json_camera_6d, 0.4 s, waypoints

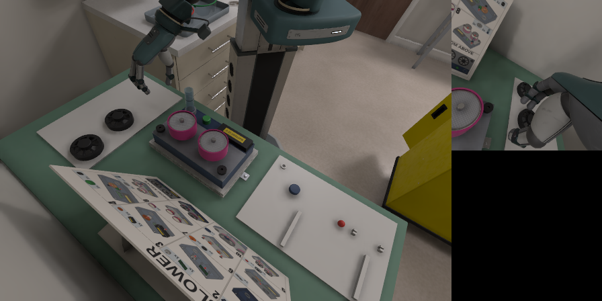R -182 -175 569, -7 59 80, -85 39 -36, 46, tips 15 16 124, 24 77 126, 6 78 126. Base. Camera 563, 6 -58 -81
{"arm": {"position": [-0.182, -0.175, 0.569], "rotation": [0.530, 0.706, -0.471, -0.845, 0.391, -0.364], "gripper": 0.046, "thumb": [0.015, 0.016, 0.124], "index": [0.024, 0.077, 0.126], "middle": [0.006, 0.078, 0.126]}, "base": [0.000, 0.000, 0.000]}

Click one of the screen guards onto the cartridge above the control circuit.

{"arm": {"position": [-0.319, -0.136, 0.532], "rotation": [0.499, 0.722, -0.479, -0.864, 0.373, -0.338], "gripper": 0.047, "thumb": [0.015, 0.016, 0.124], "index": [0.024, 0.078, 0.126], "middle": [0.006, 0.078, 0.126]}, "base": [0.000, 0.000, 0.000]}
